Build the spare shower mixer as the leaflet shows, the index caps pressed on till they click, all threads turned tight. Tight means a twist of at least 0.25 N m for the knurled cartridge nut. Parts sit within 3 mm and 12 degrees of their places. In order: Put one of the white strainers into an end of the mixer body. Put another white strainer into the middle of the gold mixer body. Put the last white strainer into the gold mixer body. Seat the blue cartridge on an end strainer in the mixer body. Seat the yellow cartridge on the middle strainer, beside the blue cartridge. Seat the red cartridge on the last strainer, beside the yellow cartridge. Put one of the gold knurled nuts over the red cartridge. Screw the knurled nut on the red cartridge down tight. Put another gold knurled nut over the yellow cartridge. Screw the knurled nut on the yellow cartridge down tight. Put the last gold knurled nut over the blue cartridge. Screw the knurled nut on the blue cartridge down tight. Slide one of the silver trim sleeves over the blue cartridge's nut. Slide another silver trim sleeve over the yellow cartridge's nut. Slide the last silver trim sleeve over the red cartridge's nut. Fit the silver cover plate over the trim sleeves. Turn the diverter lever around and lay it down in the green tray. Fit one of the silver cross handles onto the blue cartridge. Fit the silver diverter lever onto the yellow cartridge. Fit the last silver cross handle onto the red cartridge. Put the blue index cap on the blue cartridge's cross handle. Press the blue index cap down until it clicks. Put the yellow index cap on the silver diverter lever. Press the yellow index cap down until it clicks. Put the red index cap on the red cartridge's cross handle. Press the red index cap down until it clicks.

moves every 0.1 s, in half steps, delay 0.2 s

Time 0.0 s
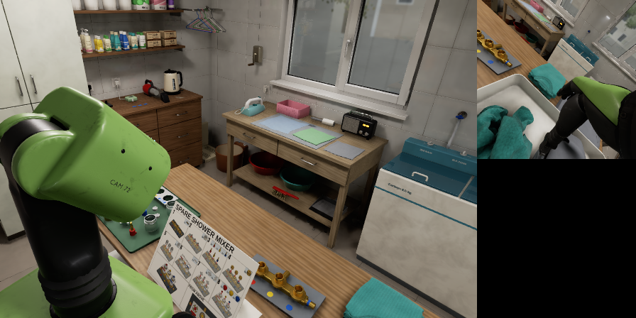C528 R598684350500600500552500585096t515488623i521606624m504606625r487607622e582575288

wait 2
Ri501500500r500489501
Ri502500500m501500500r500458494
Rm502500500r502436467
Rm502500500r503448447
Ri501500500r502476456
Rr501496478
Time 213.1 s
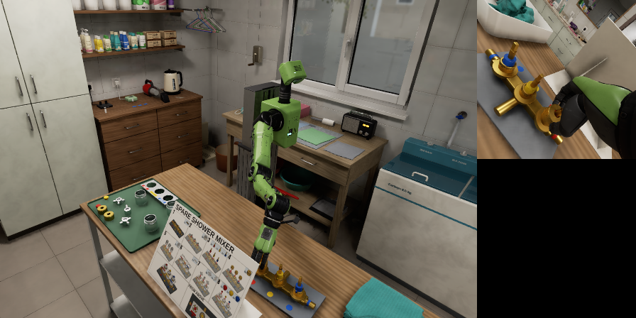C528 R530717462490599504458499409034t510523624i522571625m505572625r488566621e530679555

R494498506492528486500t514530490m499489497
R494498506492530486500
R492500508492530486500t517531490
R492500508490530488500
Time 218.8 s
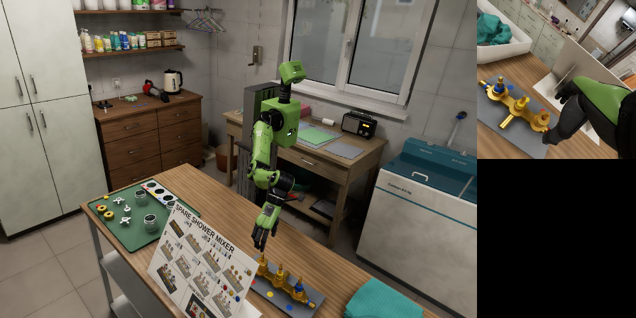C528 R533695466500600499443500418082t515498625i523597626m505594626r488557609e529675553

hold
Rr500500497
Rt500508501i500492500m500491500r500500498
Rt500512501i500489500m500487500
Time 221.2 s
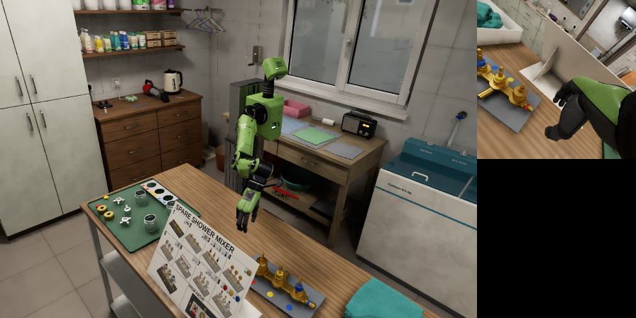C528 R515695490500600500445500417054t515513624i524581625m506581625r490540566e508675577

B429500506
B430500506
B432500507
B435499508
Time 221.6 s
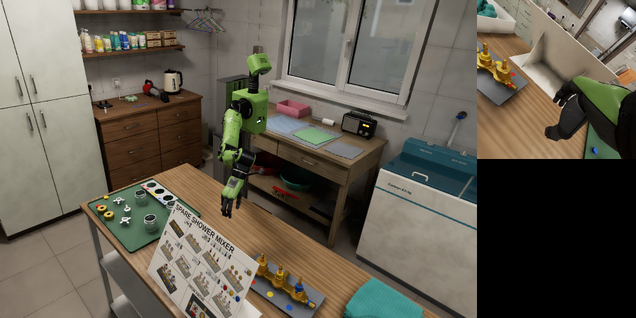C528 R498695511500600499447500415054t515513624i524581625m506581625r490540566e490675597

B437499508
B442500506
B448500504
B455500505
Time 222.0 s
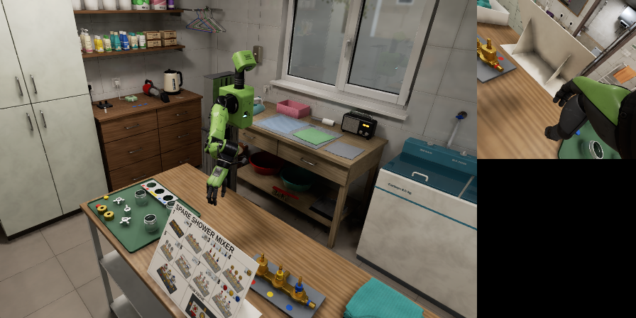C528 R483695530500600499449500414054t515513624i524581625m506581625r490540566e472675617

B462500505
B470500503
B478500502
B487500501
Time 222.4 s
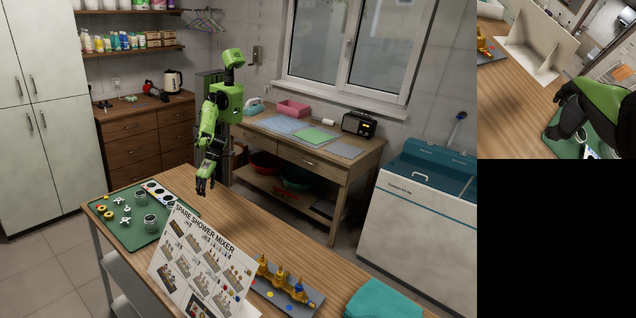C528 R470694544500600499450500414054t515513624i524581625m506581625r490540566e459675630

B495500501
B497500506
B494500514
B488500523
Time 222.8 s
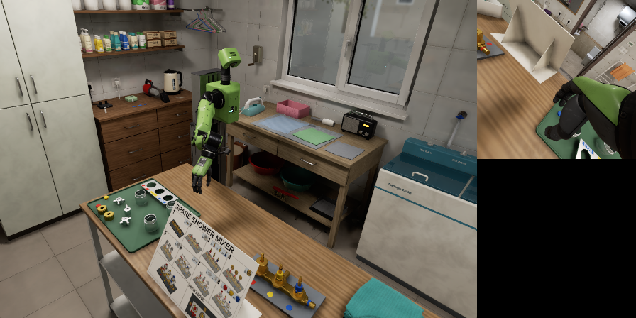C528 R466694548500600499450500413054t515513624i524581625m506581625r490540566e454675634

R500496504 B483499531
B479499540
B475499547
R502500500 B471498554
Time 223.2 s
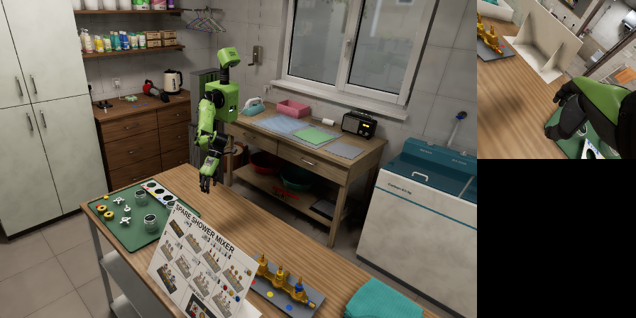C528 R476695551500600500456500410054t515513624i524581625m506581625r490540566e459675637

B467498561
R502498504 B464498565
B462497569
B460497575
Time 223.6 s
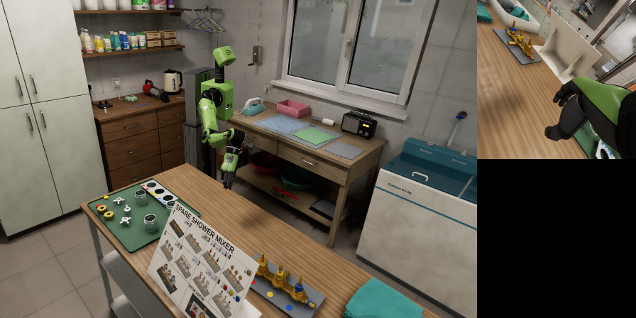C528 R500695562501600500471500404054t515513624i524581625m506581625r490540566e469675644

B457497577
B456497579
R498498500 B456496582
R502500500500498500500 B455496584
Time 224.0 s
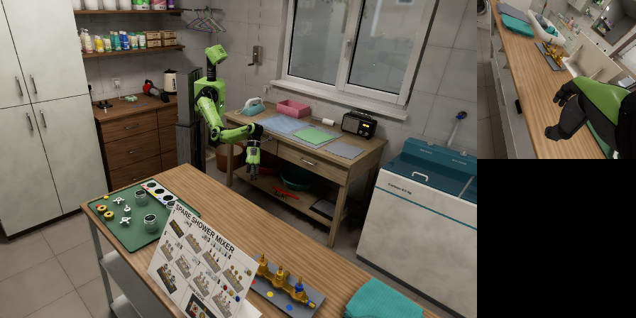C528 R529695584501600500493500400054t515513624i524581625m506581625r490540566e480675656

B456496581
R498500500500500500500 B457496578
B458497576
R500500498 B459497573
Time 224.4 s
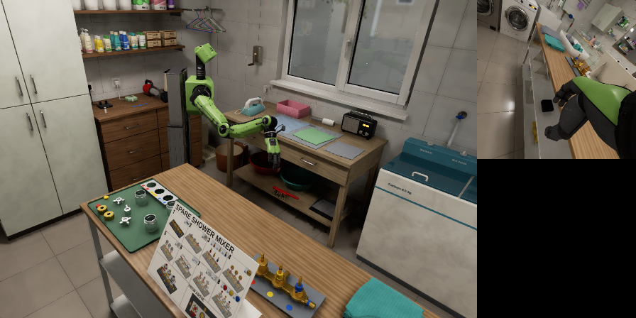C528 R555695615500600500519500402054t515513624i524581625m506581625r490540566e490675672

B462497571
B465497566
B468498559
B471498551
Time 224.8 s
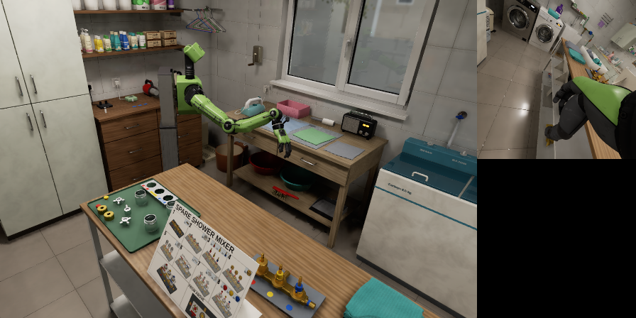C528 R571695647501600500540500408054t515513624i524581625m506581625r490540566e494675689

B475498546
R500500498 B479498539
B483499530
B488499522
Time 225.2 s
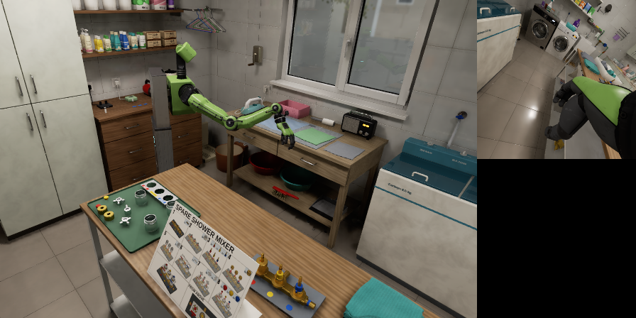C528 R577695673501600500555500416054t515513624i524581625m506581625r490540566e495675701

R500500498 B493499514
R500500498 B497499507
B494499497
B487499485
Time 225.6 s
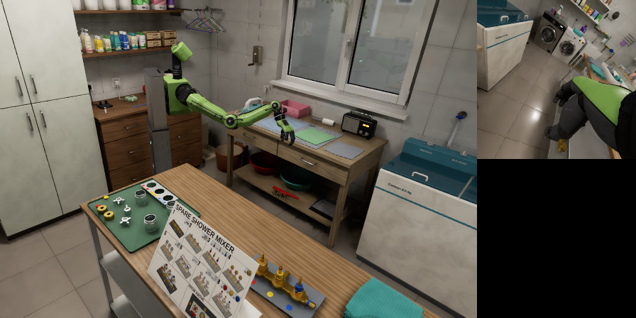C528 R578695683501600500560500420054t515513624i524581625m506581625r490540566e494675706

B477500468
R492494494500502498500 B467501452
R494496492 B459502440
B452503431
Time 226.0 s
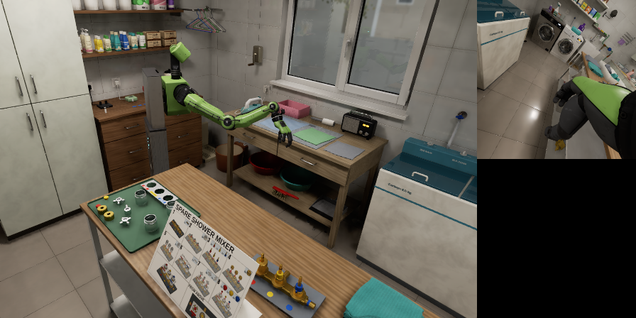C528 R571695675500600500558500418054t515513624i524581625m506581625r490540566e487675700

R498498498 B447504424
B443504419
B441505418
B441505418
